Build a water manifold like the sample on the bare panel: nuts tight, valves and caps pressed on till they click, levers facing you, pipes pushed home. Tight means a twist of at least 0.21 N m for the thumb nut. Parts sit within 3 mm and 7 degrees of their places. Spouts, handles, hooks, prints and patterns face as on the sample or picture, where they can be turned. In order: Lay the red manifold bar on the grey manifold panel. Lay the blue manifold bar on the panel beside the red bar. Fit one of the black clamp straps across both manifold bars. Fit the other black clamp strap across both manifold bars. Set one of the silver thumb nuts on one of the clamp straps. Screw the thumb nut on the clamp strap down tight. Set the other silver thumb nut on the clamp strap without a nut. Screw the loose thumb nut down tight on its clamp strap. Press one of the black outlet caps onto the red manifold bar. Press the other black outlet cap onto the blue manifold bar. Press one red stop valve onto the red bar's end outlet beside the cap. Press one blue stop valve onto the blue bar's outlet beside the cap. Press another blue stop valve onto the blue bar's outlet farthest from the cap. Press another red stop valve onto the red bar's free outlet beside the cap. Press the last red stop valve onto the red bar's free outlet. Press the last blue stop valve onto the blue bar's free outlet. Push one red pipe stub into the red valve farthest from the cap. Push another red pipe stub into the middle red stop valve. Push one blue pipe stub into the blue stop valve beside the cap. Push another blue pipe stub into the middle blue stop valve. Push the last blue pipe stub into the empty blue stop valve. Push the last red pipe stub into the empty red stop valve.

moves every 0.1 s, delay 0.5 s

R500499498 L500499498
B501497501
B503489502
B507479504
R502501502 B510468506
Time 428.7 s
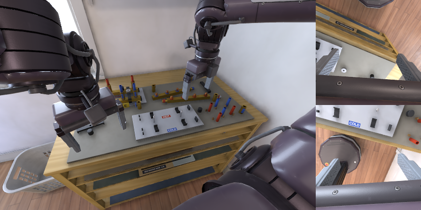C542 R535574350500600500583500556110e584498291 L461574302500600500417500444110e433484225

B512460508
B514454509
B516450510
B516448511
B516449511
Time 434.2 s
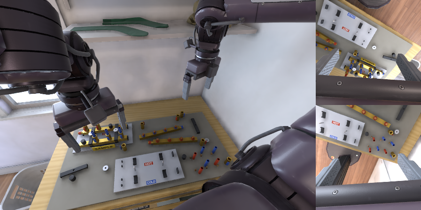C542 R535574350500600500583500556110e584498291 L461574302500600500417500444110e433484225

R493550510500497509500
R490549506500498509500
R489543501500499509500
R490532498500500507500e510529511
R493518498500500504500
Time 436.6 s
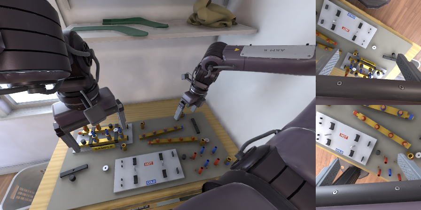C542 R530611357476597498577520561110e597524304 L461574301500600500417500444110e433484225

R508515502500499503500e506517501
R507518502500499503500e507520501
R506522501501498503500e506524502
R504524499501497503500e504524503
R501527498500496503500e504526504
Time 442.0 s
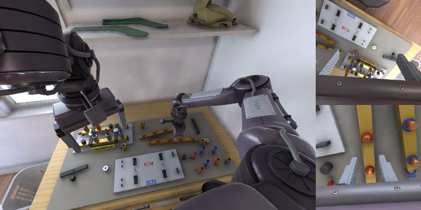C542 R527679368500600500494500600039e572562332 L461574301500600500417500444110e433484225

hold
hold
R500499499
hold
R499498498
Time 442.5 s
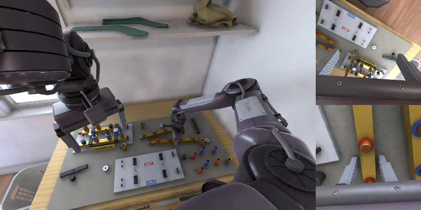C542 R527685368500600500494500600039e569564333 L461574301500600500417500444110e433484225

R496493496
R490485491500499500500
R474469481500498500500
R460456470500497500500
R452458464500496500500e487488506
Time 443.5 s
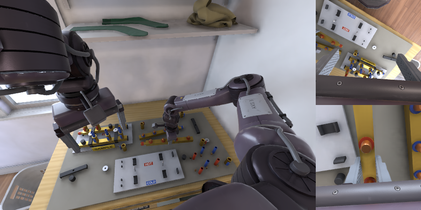C542 R508669355501600501489499599024e568559334 L461574301500600500417500444110e433484225

R480515483
R493510493500499501500
R500504498
hold
hold
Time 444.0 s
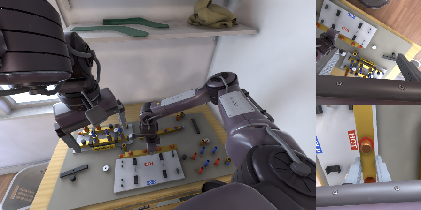C542 R487671339501600500483500599024e549562338 L461574301500600500417500444110e434484225

hold
hold
hold
R499498499
hold
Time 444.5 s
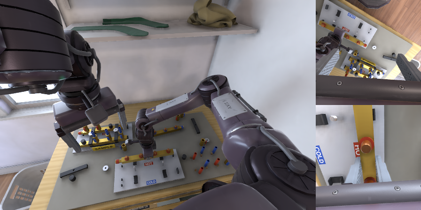C542 R485674337500600500482500598024e547564338 L461574301500600500417500444110e433484225

R499501499
R498504499
R499507498
R499509498
R500509499
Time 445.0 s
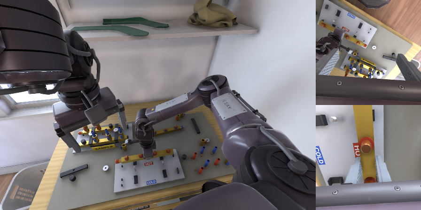C542 R485674338500600500482500598024e547564338 L461574301500600500417500444110e434484225

R500507499
R500505498
R500504498
hold
hold
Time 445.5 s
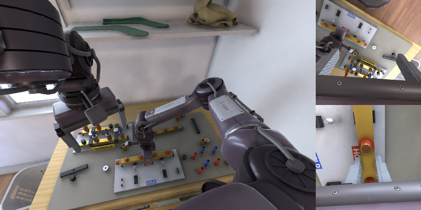C542 R484680338500600500482500598024e545567338 L461574301500600500417500444110e434484225

hold
hold
R500500499
R500498499
R500493499
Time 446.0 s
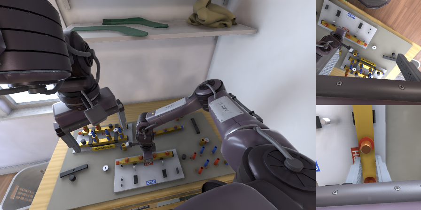C542 R484681338499600500482500598024e545568338 L461574302500600500417500444110e433484225

R500487498
R499483498
R500483498
R500488498
R500493499
R500496499
hold
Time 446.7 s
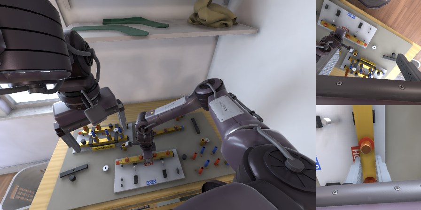C542 R484678338500600500482500598024e546566338 L461574301500600500417500444110e434484224

hold
hold
R500497498501500499500
R501498498501500497500
R501498499501500496500
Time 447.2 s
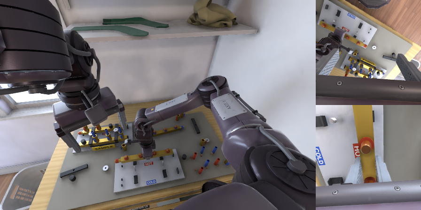C542 R484674338500600500482500598024e546565338 L461574301500600500417500444110e434484225

R501498499501500497500
Re492498500
hold
R500497499500500500500
hold
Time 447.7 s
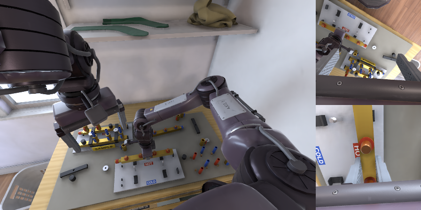C542 R484674338503600501482500598024e544565338 L461574301500600500417500444110e433484225

hold
hold
R500498498
R500501498
R501505498
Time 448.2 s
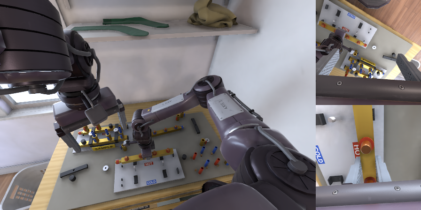C542 R485674338506600501482500598024e543564338 L461574301500600500417500444110e434484225

R500507499
R500509498
R500509498
R500508499
R500506499
R501504499
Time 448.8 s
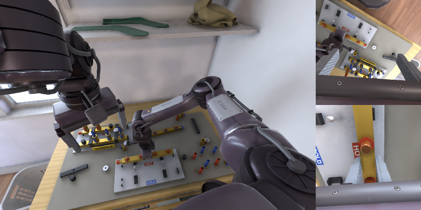C542 R485677338506600501482500598024e542566338 L461574301500600500417500444110e434484225

hold
hold
hold
hold
R502502499501500497511
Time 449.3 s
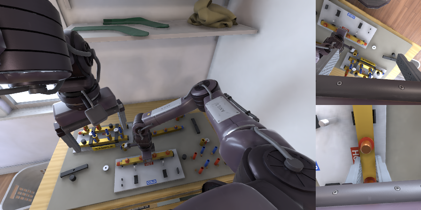C542 R484681338503600501482500598024e542568338 L461574301500600500417500444110e434484225

hold
hold
hold
hold
hold
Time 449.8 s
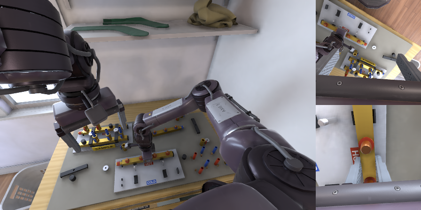C542 R484681338504600501482500598024e542569338 L461574301500600500417500444110e434484225

R499497498
R499491498
R500484500e500489502
R503472506
R506464515500499500504
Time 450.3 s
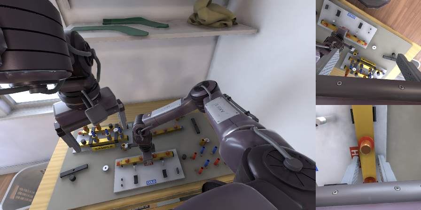C542 R485682338506600501482500598035e541569337 L461574301500600500417500444110e434484225

R513471533499498501500
R519485549499497502500
R522494557499496502500
R522498558500496502500e504497500
R521503557500497502500e494499501
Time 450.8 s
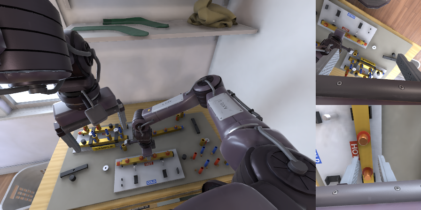C542 R487669343505600501481500598035e545562339 L461574301500600500417500444110e434484225

R519506554500497502500
R515508539501497501500
R510509522501498500500
R504505509
hold
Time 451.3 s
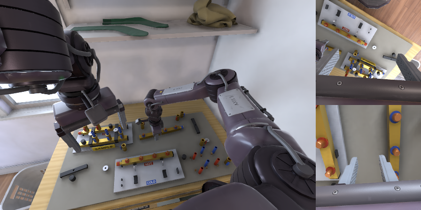C542 R498668372502600500475501597039e550559338 L461574301500600500417500444110e433484225

hold
hold
R500502498
R500507498
R499514498500500501500
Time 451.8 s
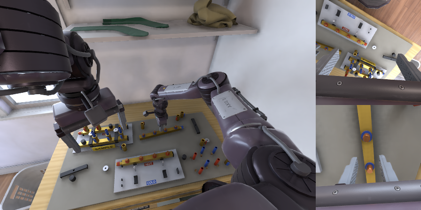C542 R503672384501600500472500596039e546562338 L461574301500600500417500444110e433484225

R499520499
R501523499
R500522498
R500515498
R499507498500500500461
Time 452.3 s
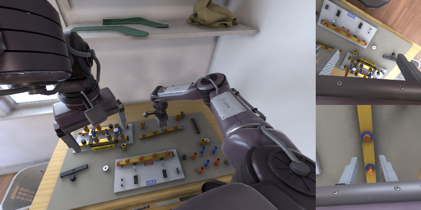C542 R503675384500600500472500596039e545564338 L461574301500600500417500444110e433484225

R500502498
hold
hold
hold
hold
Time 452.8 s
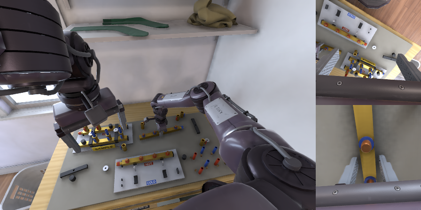C542 R503685384500600500472500596039e541570337 L461574301500600500417500444110e433484225

R500497498
R500492496500497500500
R499483493501492500500
R497466485501483500500
R496453476500474500500e519463504
R495452472500468500500e517463502
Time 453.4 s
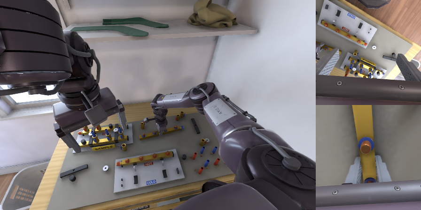C542 R503686384500600500472500596024e541571337 L461574301500600500417500444110e433484225

R495460470500466499500
R495476471500466499500e510486499
R495490472499467499500e506498499
R494497472499467500500e503498500
R494497472500467500500e501496500
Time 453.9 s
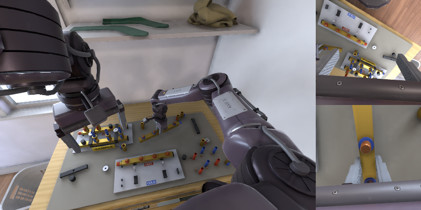C542 R501669375499600501438499578024e551556338 L461574301500600500417500444110e433484224

R494498471501467500500e503501500
R495498469500467500500e503504500
R495497471500467500500e502506500 Le501501503
R494498472500466500500
R495499471499466500500
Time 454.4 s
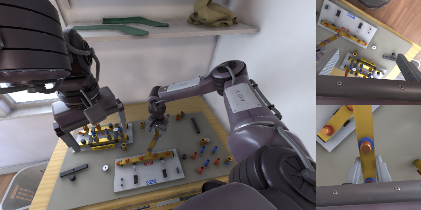C542 R498663362500600500405500530024e555552337 L461574301500600500417500444110e433484225

R494497472500467500500
R495498471500467500500
R494497471500467500500e495505502
R495497471500467500500
R495498471500466500500
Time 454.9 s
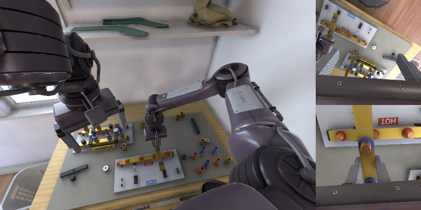C542 R494663345500600500409500459024e556553337 L461574301500600500417500444110e433484225

R494498471500466500500
R495498471500467500500
R495499472500467500500
R495502473500469500500e481499502
R496513478500476500500e483508501 Le501501502
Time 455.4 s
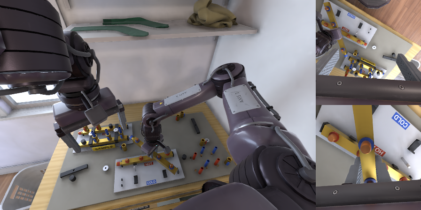C542 R492663330500600500453500412024e553553338 L461574301500600500417500444110e433484225

R497523486500485501500e490520499
R500523493500493501500e496519499
R500515498e498512499
R500506499e498506499
Re500501500
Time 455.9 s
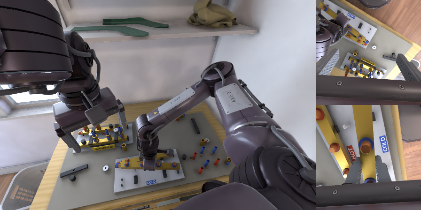C542 R489666316501600500511500401024e544554339 L461574301500600500417500444110e434484225

hold
R500497499
hold
hold
R500498499
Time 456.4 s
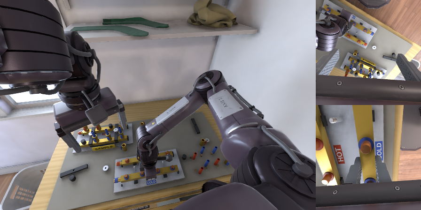C542 R488674314500600500517500401024e543560338 L461574301500600500417500444110e434484225

R500501498
R500504498
R500507498
R500509499500499500500
R500510499
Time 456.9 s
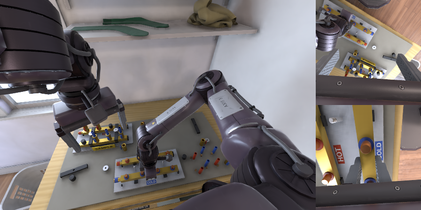C542 R489674314500600500517500401024e543560339 L461574301500600500417500444110e434484225

R500509499
R500505498
R500502499
hold
hold
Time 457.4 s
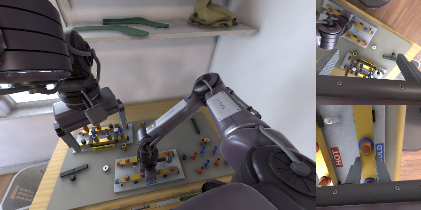C542 R489679314500600500518500402024e542563338 L461574301500600500417500444110e434484225

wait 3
R500498499
hold
hold
R500500499501500500511
hold
hold
